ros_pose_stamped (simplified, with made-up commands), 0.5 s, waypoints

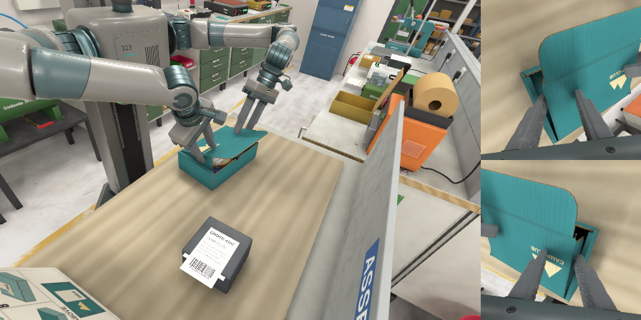R 550 -116 122, -5 42 -91, 11 -90 -42, 47. L 558 59 121, -9 -42 -90, -19 -88 43, 47. Base. Camera 930 -552 584, -39 66 -64, 80 59 12
right_pose: {position: {x: 0.5501, y: -0.1158, z: 0.1219}, orientation: {x: -0.974, y: -0.059, z: 0.012, w: 0.217}}
right_gripper: {position: 0.0472}
left_pose: {position: {x: 0.5584, y: 0.0589, z: 0.1214}, orientation: {x: 0.970, y: -0.104, z: -0.022, w: 0.218}}
left_gripper: {position: 0.0474}
base: {forward: 0.0000, left: 0.0000, turn_left: 0.000}

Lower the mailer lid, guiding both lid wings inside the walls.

right_pose: {position: {x: 0.5410, y: -0.1306, z: 0.1413}, orientation: {x: -0.975, y: -0.096, z: 0.004, w: 0.201}}
right_gripper: {position: 0.0470}
left_pose: {position: {x: 0.5513, y: 0.0743, z: 0.1405}, orientation: {x: 0.970, y: -0.142, z: -0.012, w: 0.199}}
left_gripper: {position: 0.0470}
base: {forward: -0.0001, left: 0.0000, turn_left: 0.000}
